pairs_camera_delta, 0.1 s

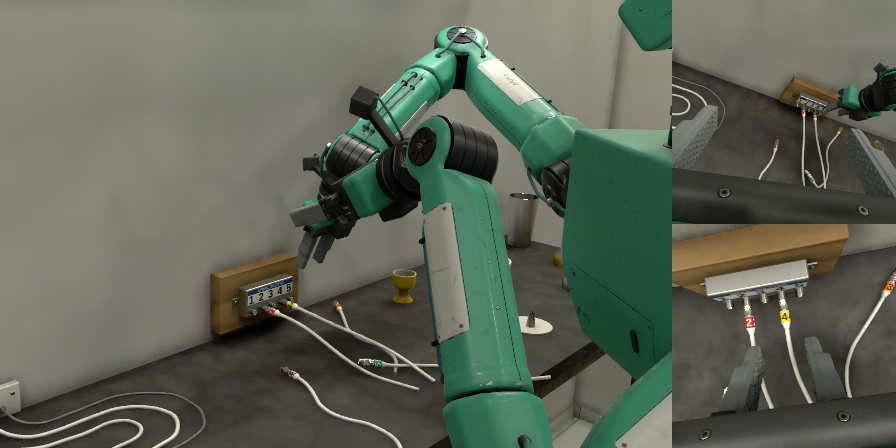R -45 61 1437, -35 80 49, 66 -17 74, 36. L 0 -35 981, -57 16 81, 69 -45 57, 110. Camera 605, 4 -96 -26

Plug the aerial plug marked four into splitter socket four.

R: position x=+2 y=-5 z=-3 rotation rx=+0.0 ry=+0.2 rz=-0.2 | L: position x=+0 y=+0 z=+0
